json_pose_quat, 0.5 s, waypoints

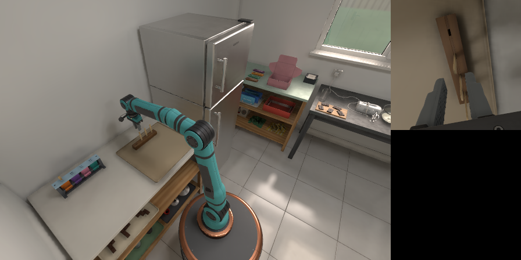R 735 178 961, 1 -5 -100, 96 29 0, 26. Base. Camera -299 444 1835, 59 -44 -67, -60 -80 0
{"arm": {"position": [0.735, 0.178, 0.961], "rotation": [0.021, 0.596, 0.803, -0.017], "gripper": 0.026}, "base": [0.000, 0.000, 0.000]}

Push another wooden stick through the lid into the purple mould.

{"arm": {"position": [0.735, 0.178, 0.917], "rotation": [0.023, 0.592, 0.805, -0.013]}}
